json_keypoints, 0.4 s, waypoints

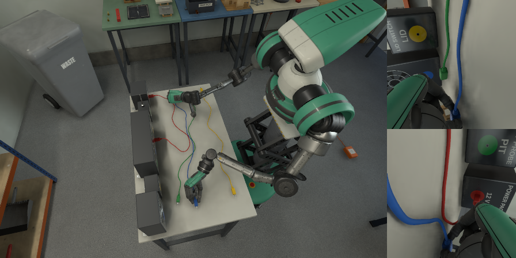R 556 -332 832, 1 -81 -58, 100 1 1, 5, tips 15 32 124, 15 60 126, 7 43 74, -10 40 66, -21 39 60. L 555 311 832, 0 81 -58, -100 0 0, 3, tips 15 -35 125, 15 -62 126, 7 -43 74, -10 -40 66, -22 -39 59. Base. Camera 620 569 1801, -12 -55 -83, -98 21 0
{"right": {"points": [554.3, -234.4, 902.0, 543.6, -331.9, 831.8, 568.3, -331.6, 832.0], "thumb": [15.0, 32.1, 124.4], "index": [15.5, 60.1, 125.7], "middle": [6.6, 43.3, 74.1], "ring": [-9.6, 40.0, 66.3], "little": [-21.4, 39.2, 59.5]}, "left": {"points": [555.0, 213.0, 901.2, 543.3, 310.8, 831.7, 566.3, 310.8, 831.6], "thumb": [14.7, -34.5, 125.0], "index": [15.2, -61.8, 125.9], "middle": [6.7, -43.2, 74.0], "ring": [-10.3, -40.2, 66.0], "little": [-21.5, -39.1, 59.4]}, "base": [0.0, 0.0, 0.000]}

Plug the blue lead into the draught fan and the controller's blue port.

{"right": {"points": [551.5, -234.0, 913.5, 543.0, -331.4, 843.2, 563.0, -331.2, 843.4], "thumb": [17.0, 48.3, 119.7], "index": [18.5, 43.4, 120.2], "middle": [6.6, 43.3, 71.1], "ring": [-9.6, 40.0, 63.3], "little": [-20.4, 39.2, 56.5]}, "left": {"points": [553.2, 213.4, 912.8, 542.9, 311.2, 843.3, 562.9, 311.2, 843.2], "thumb": [16.1, -40.5, 122.7], "index": [16.5, -55.6, 123.5], "middle": [6.7, -43.2, 71.0], "ring": [-10.3, -40.2, 63.0], "little": [-20.4, -39.1, 56.0]}, "base": [-0.1, 0.0, 0.000]}
